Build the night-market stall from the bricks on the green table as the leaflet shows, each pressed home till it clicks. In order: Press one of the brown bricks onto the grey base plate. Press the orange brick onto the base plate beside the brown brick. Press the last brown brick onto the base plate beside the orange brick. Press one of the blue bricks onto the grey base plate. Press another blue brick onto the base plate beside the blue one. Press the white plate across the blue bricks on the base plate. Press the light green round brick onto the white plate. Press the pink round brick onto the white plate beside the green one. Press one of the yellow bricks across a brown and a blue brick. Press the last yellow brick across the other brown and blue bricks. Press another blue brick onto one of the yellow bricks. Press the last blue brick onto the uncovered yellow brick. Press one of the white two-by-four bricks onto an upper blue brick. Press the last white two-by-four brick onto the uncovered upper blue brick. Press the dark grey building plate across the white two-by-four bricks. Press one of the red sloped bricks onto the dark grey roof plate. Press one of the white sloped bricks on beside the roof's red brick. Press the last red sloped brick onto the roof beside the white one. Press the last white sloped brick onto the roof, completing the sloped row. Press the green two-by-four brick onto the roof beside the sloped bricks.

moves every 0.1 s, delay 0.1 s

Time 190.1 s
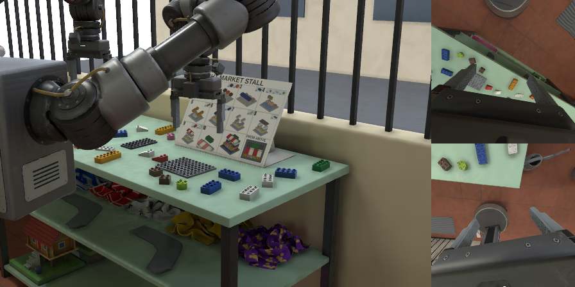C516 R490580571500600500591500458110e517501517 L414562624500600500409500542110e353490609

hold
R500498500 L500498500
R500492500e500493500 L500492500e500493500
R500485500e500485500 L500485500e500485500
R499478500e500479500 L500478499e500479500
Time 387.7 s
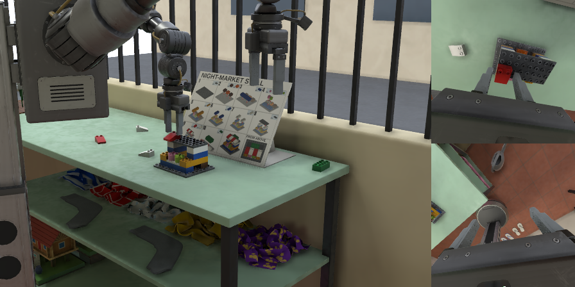C516 R529549541500600500534500406110e509470484 L467607678500600500572500430044e435511721

L484487536500490500500
L480496549500487500500
L478504554500486500500
L478508556500486500500
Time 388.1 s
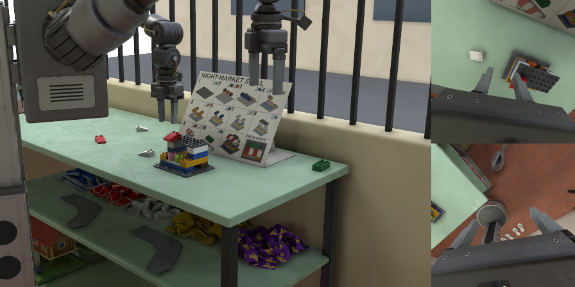C516 R528549541500600500534500406110e509470484 L460604693500600500581500441044e421510727

L478509554500486500500e453506510
L477510554501486501500
L477510555501486500500
L478511554500486500500
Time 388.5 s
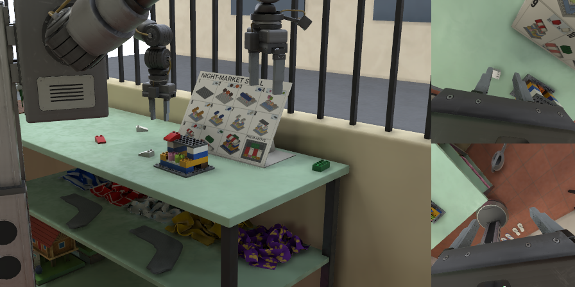C516 R529549541500600500534500406110e509470484 L450608719500600500592500461044e396514733

L477511556500486500500
L478511555501486500500
L478511555501486500500
L478510555501486500500e491502499
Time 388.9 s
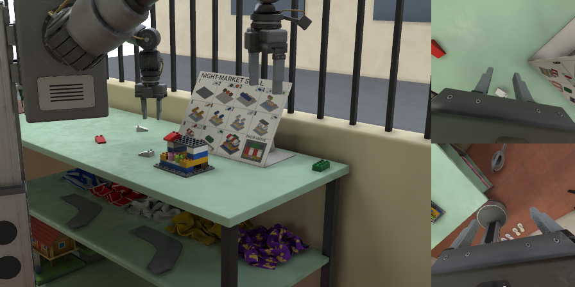C516 R528549541500600500534500406110e509470484 L441613740500600499598500479044e388517733

L479510554501486500500
L479510555501486500500
L479512555501486500500
L479512553501486500500
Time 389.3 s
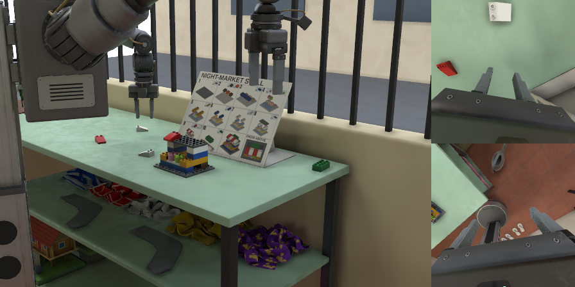C516 R528549541500600500534500406110e509470484 L430618766500600499600500502044e388520733

L480513552501486500500
L482515548500487500500
L488516535501491500500
L494516521501495501500
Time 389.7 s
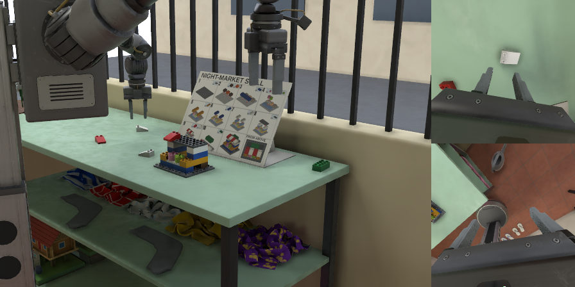C516 R528549541500600500534500406110e509470484 L423623784500600499598500519044e397525732

L498510509
hold
hold
hold
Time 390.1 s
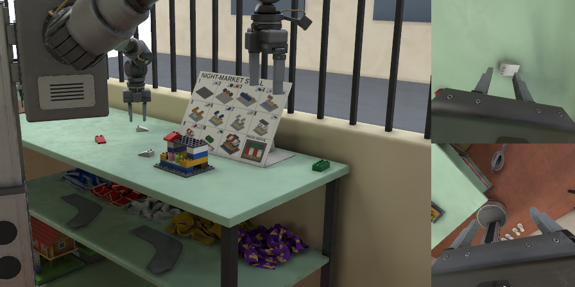C516 R529549541500600500534500406110e509470484 L422626788500600500598501522044e406532731

L500506499500500500478
L500512499
L501513499
L501511500
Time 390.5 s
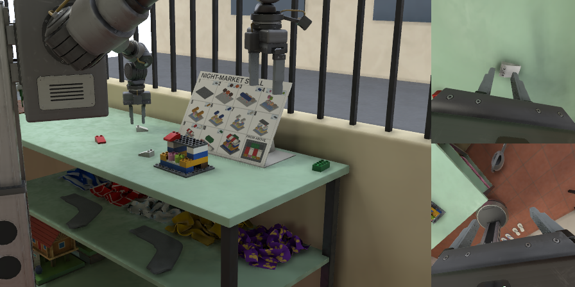C516 R529549541500600500534500406110e509470484 L422630788500600500598501522022e407535730

L500506500
hold
hold
hold
L500500500500499500478
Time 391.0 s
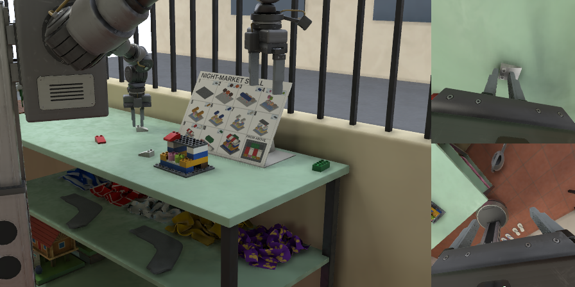C516 R529549541500600500534500406110e509470484 L422632788500600500598500522022e407536730

hold
hold
hold
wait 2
L501494498500501500500
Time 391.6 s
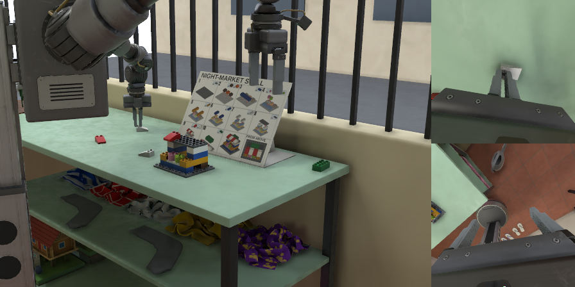C516 R529549541500600500534500406110e509470484 L422632788500600500597500522009e407537730

L502485495500503500500
L506477487500508499500
L511474475500516499500
L515475464500523500500
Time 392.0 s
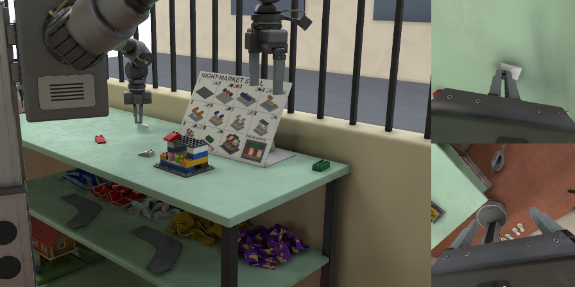C516 R529549542500600500534500406110e509470484 L424625784500600500599500514009e398526732

L517480459500525500500
L519484458499526500500
L519487458499527500500
L519488457499527501500
